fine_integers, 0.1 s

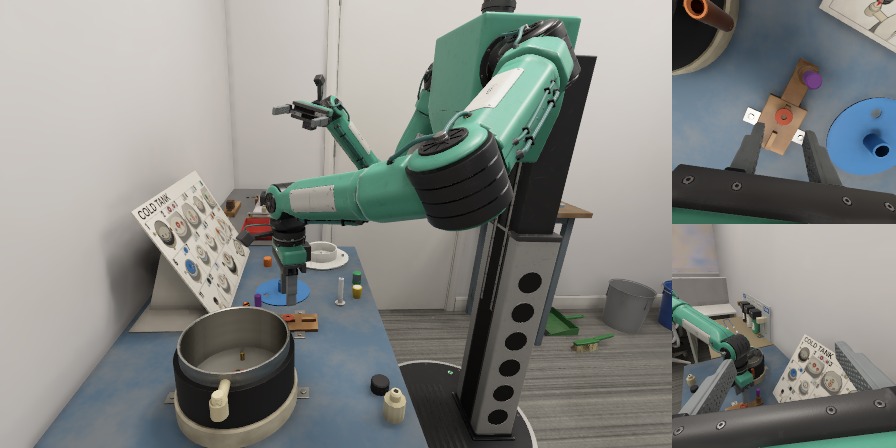R 535 -56 432, 44 89 -8, 88 -42 21, 110. L 527 262 77, 0 1 -100, 31 -95 -1, 43. Base. Camera 466 941 471, -5 -95 -32, -100 4 4
53520,-5567,43162,-15461,-12009,-16233,11000,52672,26237,7688,-30937,-4993,-71,4285,0,0,0

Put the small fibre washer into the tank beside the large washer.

53516,-5579,43160,-15452,-12006,-16244,11000,52643,26225,6985,-30937,-4992,-72,4286,7,6,1
